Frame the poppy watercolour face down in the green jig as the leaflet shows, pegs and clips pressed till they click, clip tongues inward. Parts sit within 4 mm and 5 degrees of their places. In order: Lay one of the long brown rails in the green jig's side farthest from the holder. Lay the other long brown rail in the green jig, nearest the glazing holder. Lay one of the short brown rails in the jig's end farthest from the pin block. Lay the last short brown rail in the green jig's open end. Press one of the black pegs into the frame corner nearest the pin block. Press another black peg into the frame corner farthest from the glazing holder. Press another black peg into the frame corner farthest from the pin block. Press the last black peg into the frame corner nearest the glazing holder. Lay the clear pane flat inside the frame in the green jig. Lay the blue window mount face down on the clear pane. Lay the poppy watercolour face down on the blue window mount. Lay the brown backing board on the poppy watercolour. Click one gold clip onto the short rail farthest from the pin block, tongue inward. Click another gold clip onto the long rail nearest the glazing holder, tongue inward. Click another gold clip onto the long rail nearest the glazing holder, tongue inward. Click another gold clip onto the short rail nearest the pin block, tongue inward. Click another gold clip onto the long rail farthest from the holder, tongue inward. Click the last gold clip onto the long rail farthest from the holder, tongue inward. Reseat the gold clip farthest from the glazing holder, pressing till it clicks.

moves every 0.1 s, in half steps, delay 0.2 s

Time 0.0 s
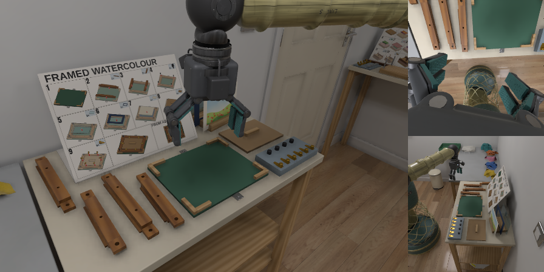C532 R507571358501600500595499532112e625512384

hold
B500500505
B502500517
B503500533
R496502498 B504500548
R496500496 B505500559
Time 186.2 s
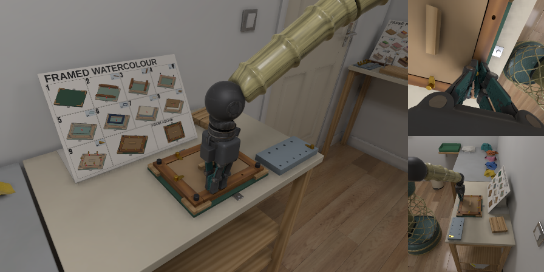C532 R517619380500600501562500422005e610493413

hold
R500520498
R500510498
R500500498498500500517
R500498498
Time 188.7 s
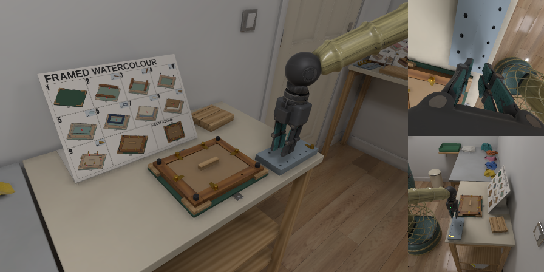C532 R570610415500600500562500422023e677497413

R580498554
R573500549
R565504544
R552508535
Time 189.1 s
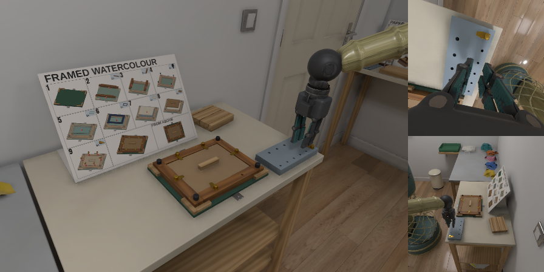C532 R590610429500600499562500422023e701506407

R539512524
R520514514
R507514505
R500512500
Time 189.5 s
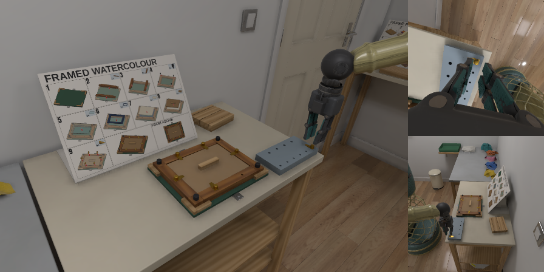C532 R600612435500600499562499422023e708510404

R498508500
hold
hold
R498500498
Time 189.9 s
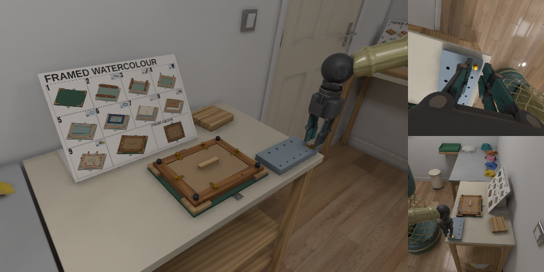C532 R601614436501600500562499422023e707511404

hold
hold
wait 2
R500510500
R502522502
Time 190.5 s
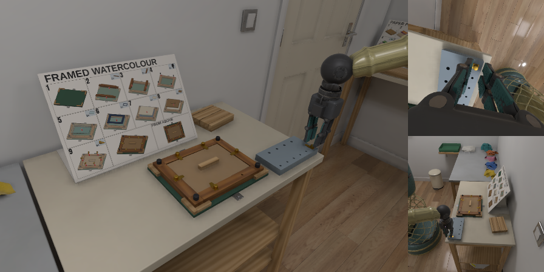C532 R601615436501600500562499422023e707511404

R502522500500502500500
R500516500
R498510498
R500506498
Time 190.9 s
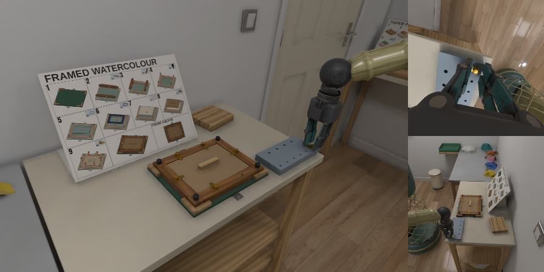C532 R601618437501600500562499421023e706511405

hold
hold
R498500500500500500483
hold
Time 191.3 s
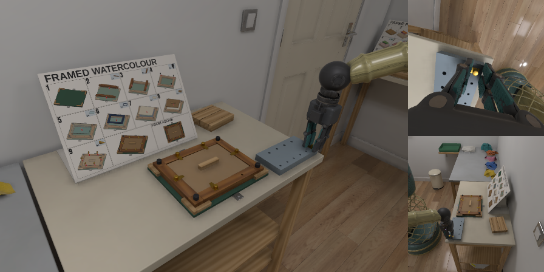C532 R601620437501600500562499421023e706511405

R500498498
R500498498
hold
hold
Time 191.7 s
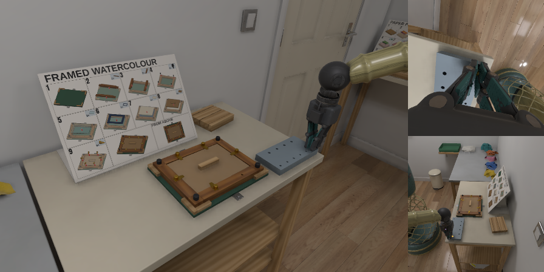C532 R601620437501600500562499421006e706511406

R500470498e511502493
R493442495e513498491
R468444479
R436462460
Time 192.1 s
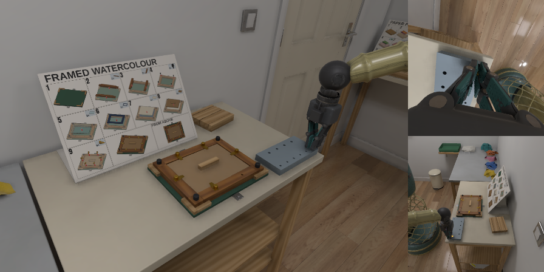C532 R601616437500600500562499421006e708511404

R414482448
R406494441
R405498439
R405500439
